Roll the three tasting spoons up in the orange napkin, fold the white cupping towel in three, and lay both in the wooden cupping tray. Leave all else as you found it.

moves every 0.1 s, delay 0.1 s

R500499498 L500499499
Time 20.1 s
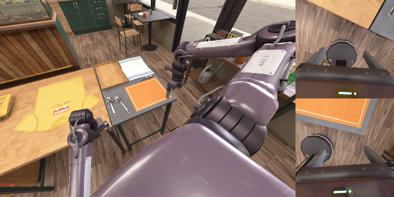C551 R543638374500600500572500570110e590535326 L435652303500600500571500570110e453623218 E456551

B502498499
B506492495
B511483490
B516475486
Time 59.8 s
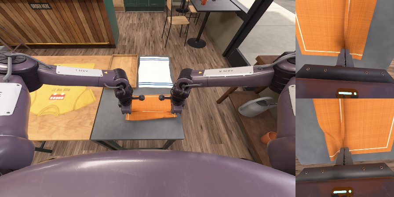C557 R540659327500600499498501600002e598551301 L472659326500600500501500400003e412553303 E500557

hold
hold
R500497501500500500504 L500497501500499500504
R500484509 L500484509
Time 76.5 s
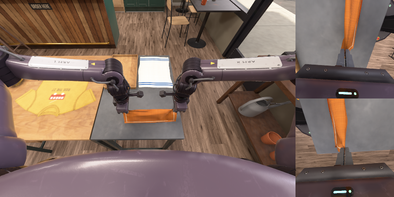C557 R539640322500600500494500600002e602541298 L471640318500600500506500400003e405544300 E500557

R489489532501482500500 L496490490500482501500e497489497
R487492532500483500500 L497492492500483500500e498491497
R485493533500483500500 L499493493500483500500e501489499
R484495533501482500500 L500495494500482500500e502494500
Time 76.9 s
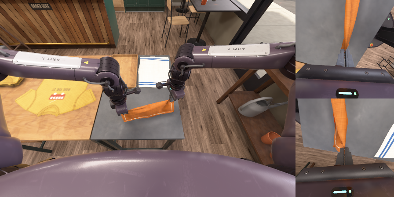C557 R534635336500600499467500595002e593538303 L470635314500600500533500405003e403538298 E500557

R483496533501482500500 L501497495500482500500e500498500
R482498531501482500500 L503498496500483500500
R480499531501483500500 L504499497500483500500
R479499530500483500500 L506499498500482500500
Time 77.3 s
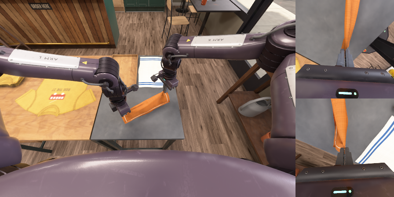C557 R526634351500600500443500582002e580536308 L470634312500600500557500418003e404536298 E500557

R479499529500482500500 L507499499500482500500e503508504
R478499529501482500500 L508499499500483500500e506509505
R479501525501484500500 L508502500500484500500
R489510513501490500500 L507511499500490500500
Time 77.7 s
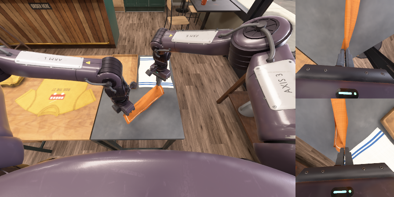C557 R516634365500600499423501563002e562538311 L473634312500600500577500436003e406539299 E500557

R501520500 L507520495
R511521492 L512521491
R518517488 L517517488
R521512486 L520513486
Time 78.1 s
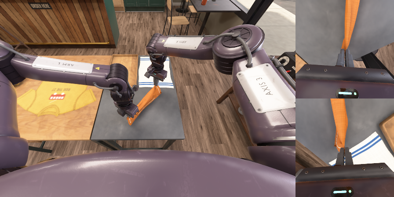C557 R515641367501600500417501556002e558542312 L477641311500600499583500444003e410544302 E500557

R521510484e524498498 L521510485
R521509484 L521509484
R521509484 L521509484
R522509485 L521509485e523506508
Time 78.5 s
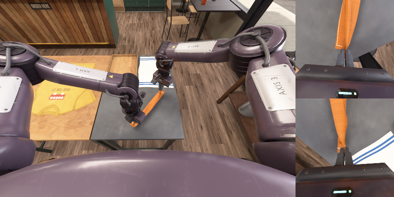C557 R524646361500600500417500556002e568542311 L486646305500600500582500443003e418549307 E500557

R520510486 L519510487
R509514493 L508514493
R496518501 L496518501
R487516506 L487516507
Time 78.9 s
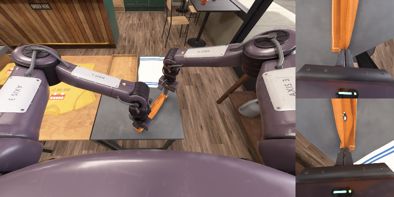C557 R531652357500600500418500557002e575543310 L492652300499600500582500443003e426553310 E500557

R483512509 L483513510
R482509511 L482509511
R483507510500500501524 L483507510501500500524
R490503506 L490504506
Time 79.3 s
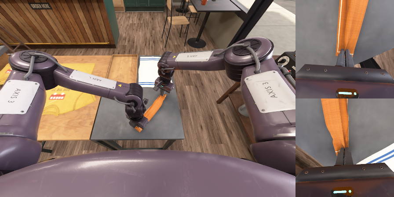C557 R524659361500600500417500556002e565550312 L486658305500600500582500443003e420555307 E500557

R497500501501500500500
L500499499
hold
hold
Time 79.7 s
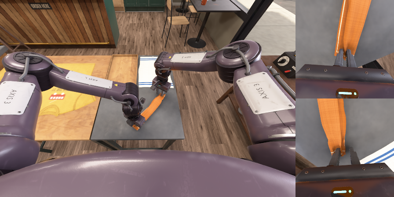C557 R522659362500600500417500556026e564551312 L484659306500600500582500443017e419555307 E500557

R500496498 L500498499
R501482496 L500491499
R502468492500501500500 L500484499500501500500
R505470479500506500500 L499481498500506500500
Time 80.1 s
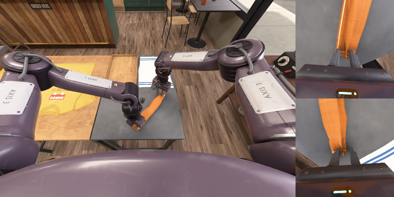C557 R522656362500600500417500556026e565548312 L484658306500600500583500444027e419554306 E500557

R507481466500512500500 L497482497500512500500e496484500
R508490461500516500500 L495483497500516500500
R508494460499517500505e524496493 L491485496500517500505
R508496458499518500500 L487488494499518500500
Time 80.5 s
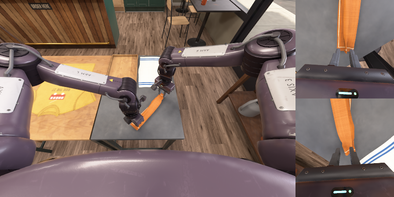C557 R525647350500600501428499569026e578543310 L482650305500600500572500431027e416548306 E500557

R508496458500518500508 L485491493499518501508
R508496458500518500500 L484493493500518501500
R508495459499518500504 L484494493501518500503
R508496458499518500500 L483495492500518500500
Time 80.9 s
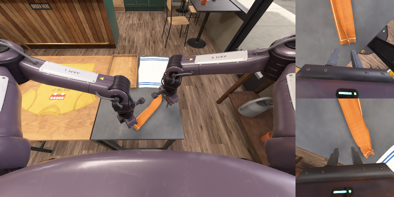C557 R529645332499600501449499586034e590543305 L476646303500600500550500414035e411544303 E500557

R508496458499518500504e515501491 L483495492500518500503
R508496459499518500500 L483495492500518500500
R508495459500518500503 L483494493500518500504
R508496458500519500500 L484495493500518500500e485492488
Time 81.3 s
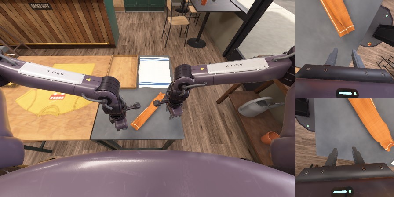C557 R532643314499600500475500597041e598543301 L469644300500600500524500403041e403542298 E500557

R508496461499517500500 L485495493500517500500
R505497477499510500500 L491497495500510501500
R501499493
L500500500
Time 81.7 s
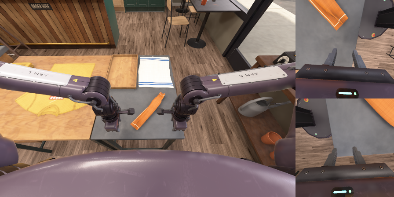C557 R535641299499600500498500600044e604545298 L463641298500600500502500400045e397539294 E500557

hold
hold
R500499498
hold
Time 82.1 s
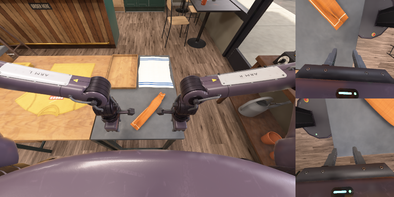C557 R535642299499600500498500600044e603545297 L463642298500600500502500400045e398539294 E500557

R500500498
hold
hold
hold
R500499499 B499498503
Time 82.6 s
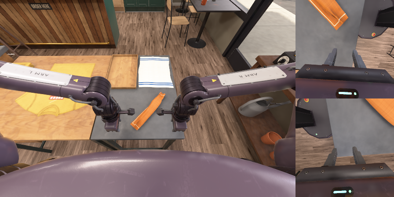C557 R535642299499600500498500600044e603545297 L463642298500600500502500400045e398539294 E500557

B497493510
B494486521
B491478533
B488471543
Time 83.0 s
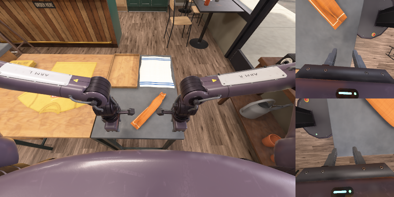C557 R536642298500600500498500600044e605545298 L463642297500600500502500400045e399539291 E500557

B486464551
B485459559
B483455567
B482451572
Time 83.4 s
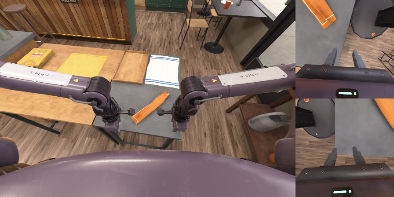C557 R536642299499600500498500600044e604545299 L463641298500600500502500400045e399539290 E500557

B482449575
B482448576
B481448576
B481448575
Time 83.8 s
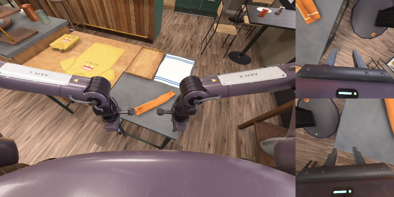C557 R535642299499600500498500600044e604545298 L463642298500600500502500400045e398539294 E500557

B482451572
B483454567
B485459561
B487464553
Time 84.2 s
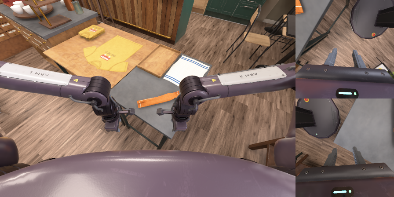C557 R535642299499600500498500600044e603545298 L462641298500600500502500400045e397539295 E500557

B489471544
B491477534
B493484524
B496492512
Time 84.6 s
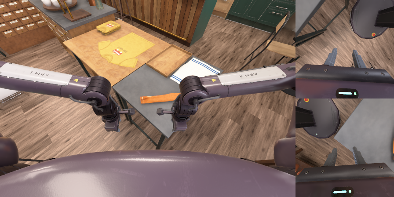C557 R535642299499600500498500600044e603545298 L462642298499600500502500400045e397539293 E500557

B498497506
B497493510
B494485521
B491477533
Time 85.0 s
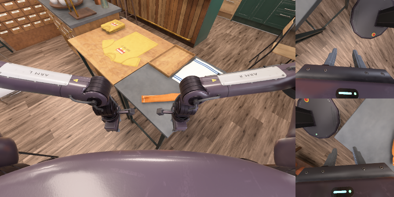C557 R536642299500600500498500600044e604545297 L463642298500600500502500400045e398539294 E500557

B488470543
B485463552
B484457560
B483452567
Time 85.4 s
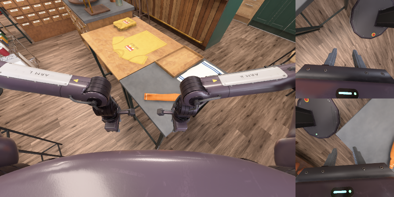C557 R536642298499600500498500600044e604545297 L463641297500600500502500400045e398539294 E500557

B482450572
B481448575
B481446576
B482446576
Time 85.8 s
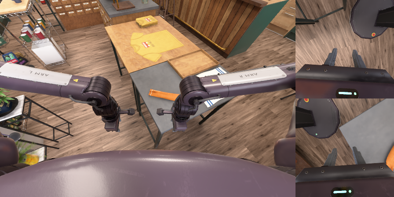C557 R535642299499600500498500600044e604545298 L463642298500600500502500400045e398539294 E500557

B482448574
B483452570
B484456564
B485460557
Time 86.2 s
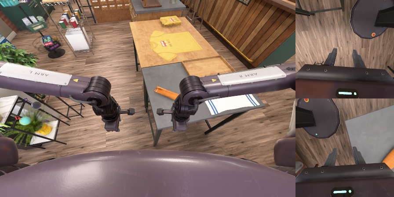C557 R535642299499600500498500600044e603545298 L462641298500600500502500400045e397539295 E500557

B487466548
B489473539
B492481528
B495488517
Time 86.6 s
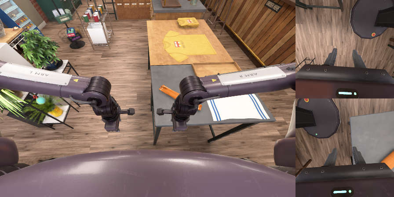C557 R535642299499600500498500600044e603545298 L462641298499600500502500400045e397539294 E500557

hold
B500497501
B500493499
B500487500
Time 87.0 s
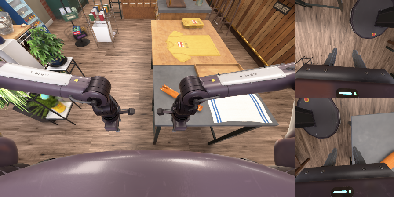C557 R535642299499600500498500600044e603545298 L463642298500600500502500400045e398539294 E500557

B500482500
B500477499
B500472499
B500468500
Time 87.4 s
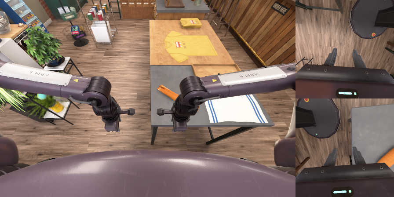C557 R536642299500600500498500600044e604545297 L463642298500600500502500400045e398539294 E500557

B500464500
B500460500
B500456499
B500452499
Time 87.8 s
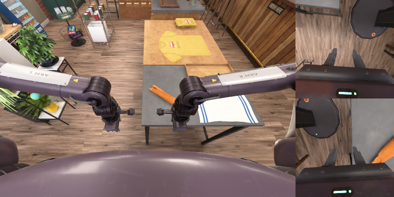C557 R536642299500600500498500600044e607545297 L463642298500600500502500400045e401539294 E500557

B500448499
B500445500
B500442499
B500439499
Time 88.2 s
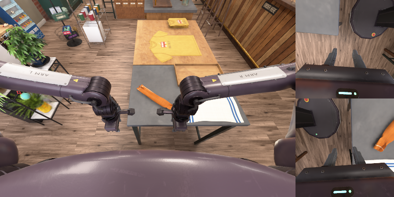C557 R535642299499600500498500600044e607545297 L463642298500600500502500400045e401539294 E500557

B500437499
B500436499
B500434499
B500432500
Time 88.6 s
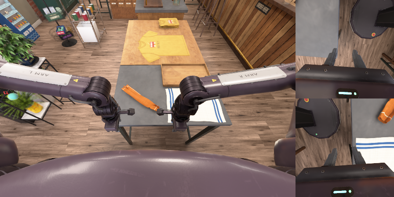C557 R535642299499600500498500600044e603545297 L463642298500600500502500400045e398539294 E500557

B500432500
B500431499
B500431499
B500431499
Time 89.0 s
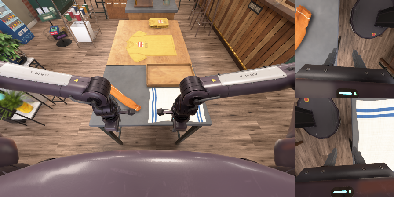C557 R535642299499600500498500600044e603545297 L463642298500600500502500400045e398539294 E500557

B500432499
B500432499
B500434499
B500436499
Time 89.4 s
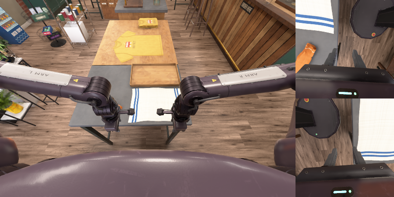C557 R535642299499600500498500600044e603545297 L463642298500600500502500400045e398539294 E500557

B500438499
B500440499
B500442499
B500445500
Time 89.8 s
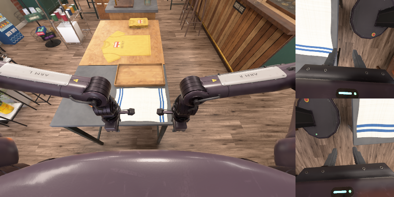C557 R535642299499600500498500600044e603545297 L462641298500600500502500400045e397539294 E500557

B500449500
B500453499
B500456499
B500460500
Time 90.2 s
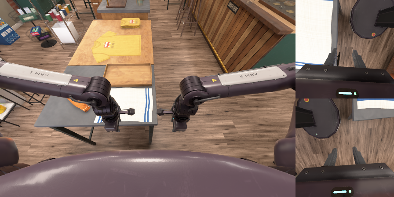C557 R535642299499600500498500600044e605545297 L462641298499600500502500400045e399539294 E500557

B500464500
B500469500
B500474500
B500479499
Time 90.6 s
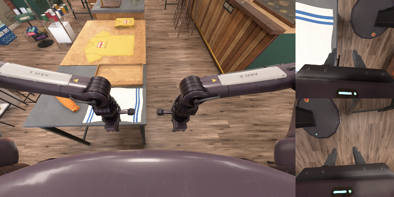C557 R535642299499600500498500600044e603545297 L462641298499600500502500400045e397539294 E500557

B500483499
B500488500
B500493500
B500497501
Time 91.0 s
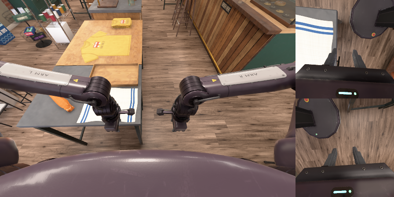C557 R535642299499600500498500600044e603545297 L462641298499600500502500400045e397539294 E500557

B502495508
B505489519
B508482530
B511475540
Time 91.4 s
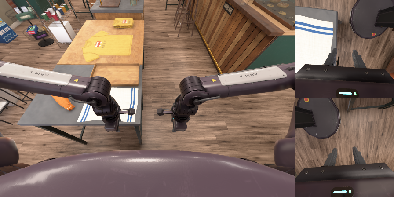C557 R536641299500600500498500600044e604545298 L463642298500600500502500400045e399539295 E500557

B514469550
B516465559
B518462565
B520459571
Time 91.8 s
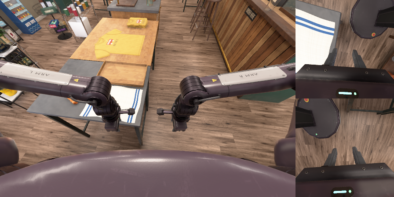C557 R535642299499600500498500600044e603545298 L463642298500600500502500400045e398539294 E500557

B522456575
B522455576
B522455576
B521456574
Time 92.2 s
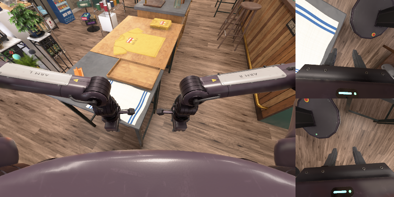C557 R535642299499600500498500600044e603545302 L463642298500600500502500400045e398539292 E500557

B520459571
B519462566
B517465559
B514470550
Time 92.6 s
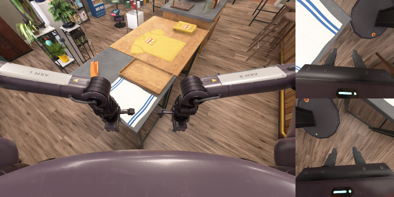C557 R535642299499600500498500600044e603545298 L462641298500600500502500400045e397539294 E500557

B511476541
B508482530
B505488519
B502495509
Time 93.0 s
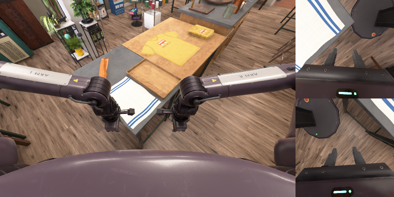C557 R535642298499600500498500600044e603545298 L462641297499600500502500400045e397539293 E500557

B501496507
B503491514
B507484526
B510477537
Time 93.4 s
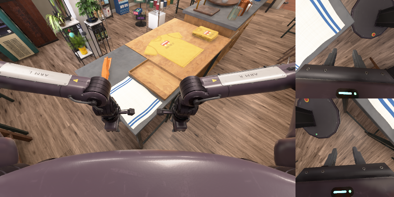C557 R536641299500600500498500600044e605545300 L463642298500600500502500400045e399539294 E500557

B513471547
B515466556
B518462563
B519459569
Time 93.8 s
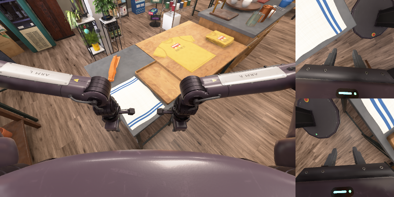C557 R535642299499600500498500600044e603545298 L463642298500600500502500400045e398539294 E500557

B521457573
B522456575
B522455576
B521456575
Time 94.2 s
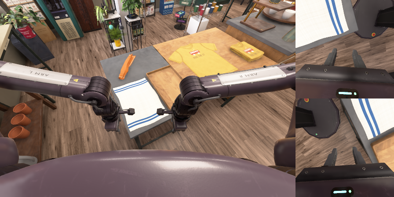C557 R535642299499600500498500600044e603545298 L463642298500600500502500400045e398539294 E500557

B520457573
B519460568
B517463562
B515468554
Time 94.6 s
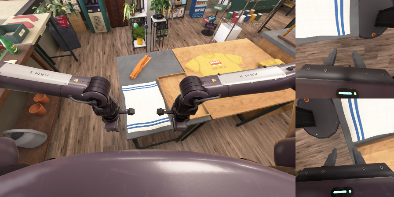C557 R535642299499600500498500600044e603545298 L462641298500600500502500400045e397539294 E500557

B512473546
B509478536
B506485525
B504492513
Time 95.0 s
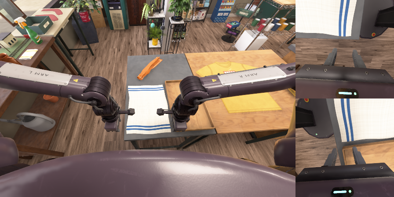C557 R535642298499600500498500600044e603545298 L462642297500600500502500400045e397539293 E500557

hold
hold
hold
hold
